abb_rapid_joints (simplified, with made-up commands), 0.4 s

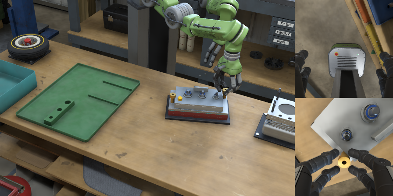R joints -5 29 34 43 131 134 -54, 632 -151 96, 0 0 -100, -99 -16 0, 15, tips 19 -16 146, 18 16 146, -18 16 147, -18 -16 147. L joints -26 -31 67 74 124 142 -119, 386 46 54, 0 0 -100, 0 -100 0, 126, tips 18 74 147, 18 -74 147, -18 -74 147, -18 74 147. Torso joints 727. Base. Camera 1514 -1118 984, -67 45 -60, 54 84 2
T_ROB_R: MoveAbsJ [-4.9,28.9,33.9,42.8,130.6,133.5,-53.7], v10, fine, tool0;
T_ROB_R: g_MoveTo 15.2;
T_ROB_R: Set_thumb [18.9,-15.6,146.3];
T_ROB_R: Set_index [18.4,15.7,146.4];
T_ROB_R: Set_middle [-18.4,16.0,146.6];
T_ROB_R: Set_ring [-18.4,-16.0,146.8];
T_ROB_L: MoveAbsJ [-26.5,-31.5,67.5,74.1,124.2,142.4,-119.3], v10, fine, tool0;
T_ROB_L: g_MoveTo 126.1;
T_ROB_L: Set_thumb [18.4,74.0,146.6];
T_ROB_L: Set_index [18.4,-74.1,146.5];
T_ROB_L: Set_middle [-18.4,-74.1,146.5];
T_ROB_L: Set_ring [-18.4,74.1,146.5];
Set_torso [726.6];
Set_base [0.0,0.0,0.0];

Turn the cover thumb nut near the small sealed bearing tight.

T_ROB_R: MoveAbsJ [-4.8,27.2,41.3,34.5,133.5,129.2,-107.3], v100, fine, tool0;
T_ROB_R: g_MoveTo 15.6;
T_ROB_R: Set_index [18.4,15.7,146.5];
T_ROB_R: Set_middle [-18.4,16.2,146.3];
T_ROB_R: Set_ring [-18.4,-16.2,146.3];
